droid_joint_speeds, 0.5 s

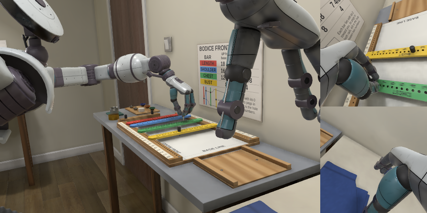R joints 64 137 -45 104 -34 42 150, 479 -710 268, 0 0 -100, 100 0 0, 119, tips 21 -14 152, 30 130 154, 6 130 155. L joints 119 55 -78 109 85 -60 3, 748 149 70, 1 0 -100, -63 77 0, 3, tips 21 -45 152, 30 -69 154, 5 -69 154. Torso joints 278. Camera 224 -984 363, 34 92 -20, 93 -36 -6

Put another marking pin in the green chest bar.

[0.00, 0.00, 0.00, 0.00, 0.00, 0.00, 0.00, 0.00, 0.000, 0.000, 0.000, 0.000, 0.000, 0.000, 0.000, 0.000, 0.000, -0.03, 0.00, -0.01, 0.00, -0.03, 0.03, 0.00, 1.00, 0.000, 0.000, 0.000, 0.000, 0.000, 0.000, 0.000, 0.000, 0.000, 0.000]
